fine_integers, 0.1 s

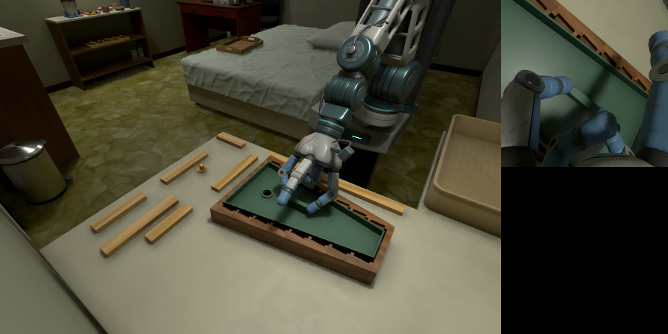R 574 112 59, 61 2 -79, 5 -100 2, 45, tips 0 -33 158, 107 0 151, 0 30 159, 24 0 98. Base. Camera 973 308 507, -59 -51 -63, -64 76 -1
57365,11224,5935,-29690,-879,-10212,4475,0,-3326,15762,10663,0,15057,0,3049,15929,2350,0,9813,0,0,0

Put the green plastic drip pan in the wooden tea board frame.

57368,11236,4326,-29692,-871,-10241,2969,0,-2348,15433,10609,0,15063,0,1607,15397,2338,0,9814,5,0,0
